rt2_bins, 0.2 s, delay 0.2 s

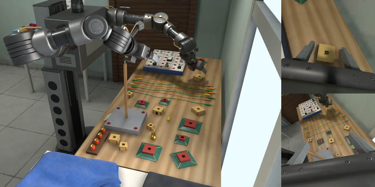R 505 -326 385, 22 79 -57, 96 -26 0, 110. L 718 312 70, 38 63 -68, 85 -52 0, 72. Base. Camera 744 -1225 762, -23 83 -51, 96 27 1

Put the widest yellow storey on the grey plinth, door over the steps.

0 128 128 128 128 128 128 0 128 128 128 128 128 128 88 128 128 128
